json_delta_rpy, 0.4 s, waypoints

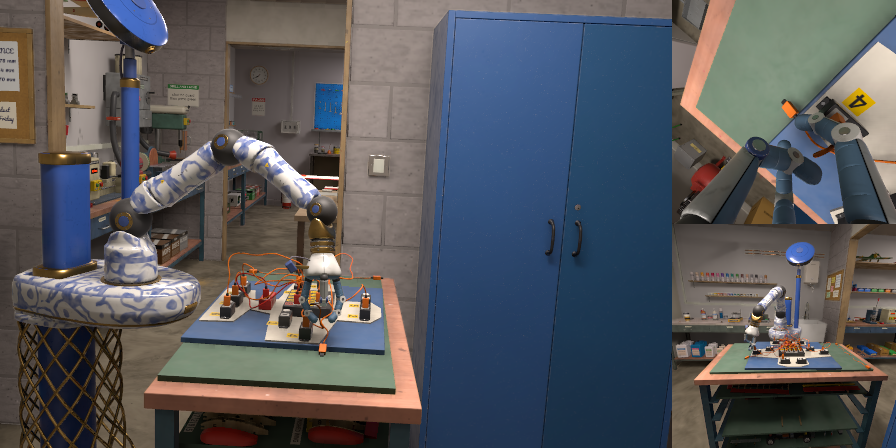R 652 -59 101, 16 -25 -95, -41 86 -30, 34, tips 0 29 102, 20 11 146, -20 12 147. Base. Camera 1186 -1442 555, -34 93 -15, 93 35 4

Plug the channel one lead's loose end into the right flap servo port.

{"arm": {"position": {"x": 8.5, "y": -16.5, "z": -61.8}, "rotation": {"roll": -0.2, "pitch": -0.7, "yaw": 1.6}, "grip": 0.23, "thumb": {"thumb_x": 0.0, "thumb_y": 0.0, "thumb_z": -0.8}, "index": {"index_x": -0.1, "index_y": 0.0, "index_z": 0.0}, "middle": {"middle_x": 0.1, "middle_y": 0.0, "middle_z": 0.0}}, "base": {"forward": 0.1, "left": 0.0, "turn_left": 0.0}}
